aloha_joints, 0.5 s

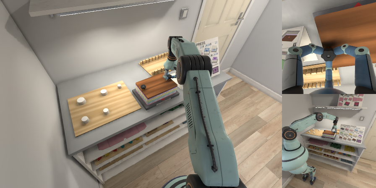R joints 28 60 42 2 73 -81, 602 -330 970, 0 -1 -100, 62 79 -1, 26, tips 0 -22 132, 18 10 132, -17 9 132. Torso joints 308. Base. Head -27 46. Camera 42 173 1561, 62 -31 -72, -45 -89 0
[0.494, 1.043, 0.730, 0.035, 1.281, -1.406, 0.18, 0.000, -0.022, 0.132, 0.018, 0.010, 0.132, -0.017, 0.009, 0.132, 0.308, 0.000, 0.000, 0.000, -0.469, 0.806]

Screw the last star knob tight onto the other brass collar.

[0.496, 1.045, 0.723, 0.042, 1.291, -0.345, 0.08, 0.000, -0.016, 0.128, 0.007, 0.004, 0.125, -0.007, 0.005, 0.126, 0.308, 0.000, 0.000, 0.000, -0.469, 0.808]
